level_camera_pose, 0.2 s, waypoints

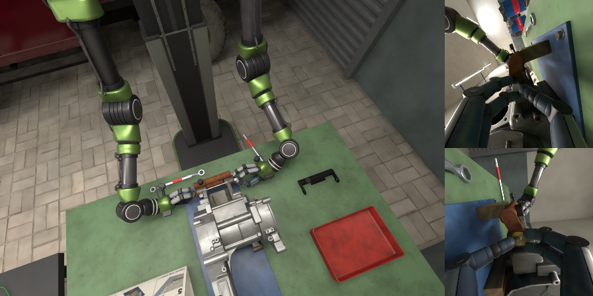R -147 815 205, 95 0 32, 0 -100 0, 12, tips 0 -15 129, 12 15 131, -12 15 131. L 19 817 258, -95 0 -33, 14 89 -42, 2, tips 0 9 142, 12 -18 148, -12 -3 143. Base. Camera 1682, -4 90 44, 100 5 0
R463704301595500532500400500012t500500500i500500500m500500500 L505704315405500467514589458002t500500500i500500500m500500500 B500500500

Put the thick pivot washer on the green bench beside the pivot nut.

R462704301595500532500400500000t500503498i500496498m500496498 L504705315405501468515589458000t500487493i500520492m500495502
